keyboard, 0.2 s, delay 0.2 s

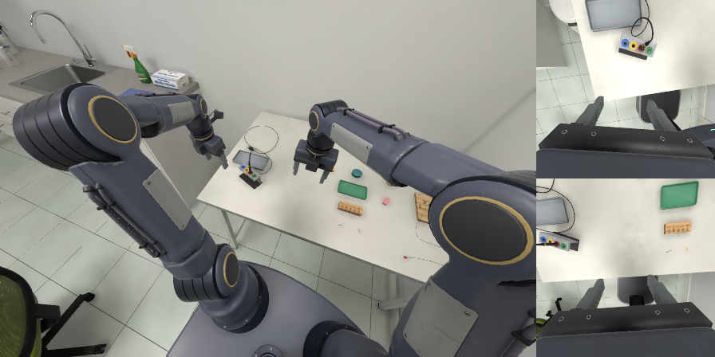R 131 466 386, -2 100 8, 93 5 -37, 77. L -192 507 489, 10 99 4, 82 -6 -57, 77. Camera 736, 0 78 62, 100 0 0

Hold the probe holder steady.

R> a17 f18 w15 i5 q6 x9 L> d2 f10 w10 i3 e5 l5 x37
